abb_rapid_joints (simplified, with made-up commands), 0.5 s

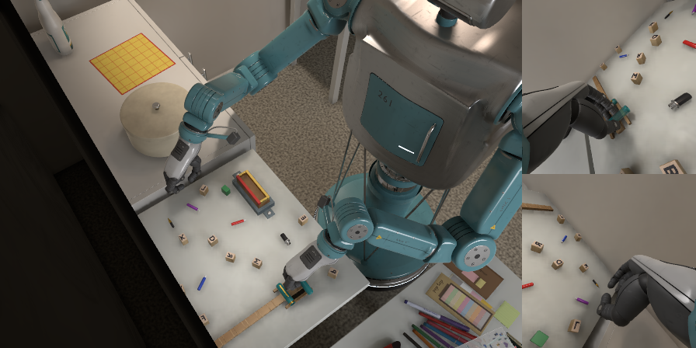R joints 44 28 -19 101 27 -88 19, 591 -257 100, 1 0 -100, 100 6 1, 5, tips 18 32 106, 18 62 107, 6 43 75. L joints 39 12 -38 104 9 -88 32, 536 79 34, -1 0 -100, -99 15 1, 8, tips 16 -36 124, 25 -59 125, 7 -59 125. Torso joints 252. Base. Camera 833 294 1020, -36 -41 -84, -73 68 -2
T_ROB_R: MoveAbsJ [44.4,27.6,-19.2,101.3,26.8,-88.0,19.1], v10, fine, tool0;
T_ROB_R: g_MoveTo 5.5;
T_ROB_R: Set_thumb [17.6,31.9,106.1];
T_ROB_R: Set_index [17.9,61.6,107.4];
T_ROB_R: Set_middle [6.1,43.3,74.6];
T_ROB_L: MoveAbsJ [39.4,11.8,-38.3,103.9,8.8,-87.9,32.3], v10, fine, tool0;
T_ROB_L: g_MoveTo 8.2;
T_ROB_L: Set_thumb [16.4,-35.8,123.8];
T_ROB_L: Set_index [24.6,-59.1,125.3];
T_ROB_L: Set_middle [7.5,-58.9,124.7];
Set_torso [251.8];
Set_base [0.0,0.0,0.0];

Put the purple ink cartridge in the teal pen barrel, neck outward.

T_ROB_R: MoveAbsJ [41.3,27.2,-19.8,98.6,25.8,-82.8,18.1], v80, fine, tool0;
T_ROB_R: g_MoveTo 5.7;
T_ROB_R: Set_thumb [17.6,31.8,106.1];
T_ROB_R: Set_index [17.4,61.7,107.4];
T_ROB_R: Set_middle [6.0,43.2,74.7];
T_ROB_L: MoveAbsJ [42.7,17.0,-26.9,110.3,30.0,-91.6,21.5], v150, fine, tool0;
T_ROB_L: g_MoveTo 0.0;
T_ROB_L: Set_thumb [20.5,-63.8,110.8];
T_ROB_L: Set_index [21.2,-44.1,119.4];
T_ROB_L: Set_middle [5.7,-45.2,117.7];
Set_base [-0.1,-0.2,0.0];
